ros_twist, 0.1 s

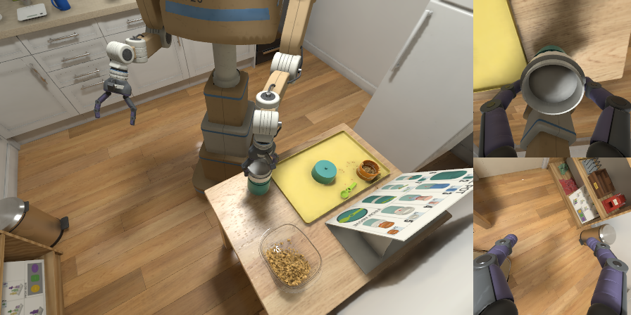R 380 -340 208, 61 -13 -78, 19 -93 31, 106, tips 0 -62 146, 0 61 147. L 437 234 126, 1 0 -100, 56 -83 0, 83, tips 0 51 146, 0 -48 147. Base. Camera 871 262 805, -56 -15 -82, -23 97 -2

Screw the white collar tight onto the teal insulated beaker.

right_twist: {linear: {x: 0.000, y: 0.000, z: 0.000}, angular: {x: 0.00, y: 0.00, z: 0.00}}
right_gripper: {position: 0.106}
right_thumb: {thumb_x: 0.000, thumb_y: 0.000, thumb_z: 0.000}
right_index: {index_x: 0.000, index_y: 0.000, index_z: 0.000}
left_twist: {linear: {x: -0.005, y: 0.003, z: 0.005}, angular: {x: 0.00, y: 0.00, z: 0.00}}
left_gripper: {position: 0.068}
left_thumb: {thumb_x: 0.000, thumb_y: 0.000, thumb_z: 0.000}
left_index: {index_x: 0.000, index_y: 0.000, index_z: 0.000}
cmd_vel: {linear: {x: 0.000, y: 0.000}, angular: {z: 0.00}}
